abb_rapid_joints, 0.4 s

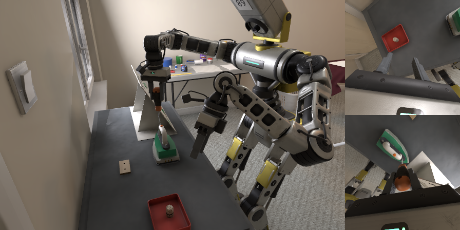R joints 106 25 -95 80 -76 94 9, 497 -107 243, -1 -1 -100, 72 -69 0, 33. L joints 51 38 -31 109 47 -110 169, 507 240 193, 41 2 -91, -69 -65 -32, 54. Torso joints 399. Base. Camera 783 717 574, -35 -83 -43, -91 41 -4
T_ROB_R: MoveAbsJ [106.0,24.9,-95.4,80.1,-75.8,94.4,8.8], vmax, fine, tool0;
T_ROB_R: g_MoveTo 32.5;
T_ROB_L: MoveAbsJ [51.4,37.6,-31.1,108.7,47.3,-109.9,168.5], vmax, fine, tool0;
T_ROB_L: g_MoveTo 53.9;
Set_torso [399.1];
Set_base [0.0,0.0,0.0];

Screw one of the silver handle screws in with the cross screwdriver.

T_ROB_R: MoveAbsJ [107.8,25.2,-98.6,80.2,-73.7,92.2,59.0], vmax, fine, tool0;
T_ROB_R: g_MoveTo 0.3;
T_ROB_L: MoveAbsJ [51.4,37.6,-31.1,108.6,47.3,-109.8,168.5], vmax, fine, tool0;
